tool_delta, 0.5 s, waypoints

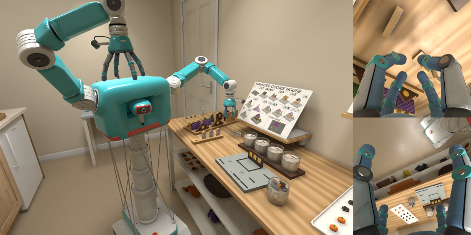R -185 67 656, 0 100 0, 76 0 65, 126, tips 0 -73 123, 72 0 123, 0 72 123, -72 0 123. L 351 437 1214, 3 100 -4, 36 -4 -93, 28, tips 0 20 123, 21 0 123, 0 -21 123, -21 0 123. Base. Camera 598, -2 33 94, 100 5 0

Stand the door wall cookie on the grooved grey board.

R500500500 L610328494500500546501t500500500i501500500m500499500r500500500
